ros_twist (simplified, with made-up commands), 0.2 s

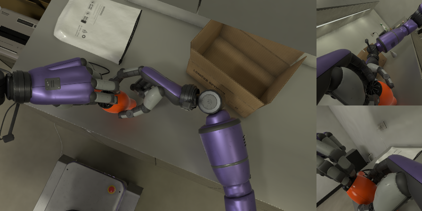R 629 -107 130, -66 66 -38, 71 71 0, 79, tips 25 30 217, 41 137 219, 10 133 219, -17 75 98, -39 73 89. L 598 -74 215, 29 -30 -91, -42 81 -40, 47, tips 26 -43 217, 41 -116 219, 11 -117 219, -17 -75 98, -39 -73 89. Camera 419 -345 1129, 24 9 -97, 37 -93 0

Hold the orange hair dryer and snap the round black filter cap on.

right_twist: {linear: {x: 0.000, y: 0.000, z: 0.000}, angular: {x: 0.00, y: 0.00, z: 0.00}}
right_gripper: {position: 0.064}
right_thumb: {thumb_x: 0.000, thumb_y: 0.000, thumb_z: 0.000}
right_index: {index_x: 0.000, index_y: 0.000, index_z: 0.000}
right_middle: {middle_x: 0.000, middle_y: 0.000, middle_z: 0.000}
right_ring: {ring_x: 0.000, ring_y: 0.000, ring_z: 0.000}
right_little: {little_x: 0.000, little_y: 0.000, little_z: 0.000}
left_twist: {linear: {x: 0.009, y: -0.003, z: -0.020}, angular: {x: 0.00, y: -0.02, z: -0.01}}
left_gripper: {position: 0.032}
left_thumb: {thumb_x: 0.006, thumb_y: -0.005, thumb_z: 0.000}
left_index: {index_x: 0.000, index_y: 0.000, index_z: 0.000}
left_middle: {middle_x: 0.000, middle_y: 0.000, middle_z: 0.000}
left_ring: {ring_x: 0.000, ring_y: 0.000, ring_z: 0.000}
left_little: {little_x: 0.000, little_y: 0.000, little_z: 0.000}
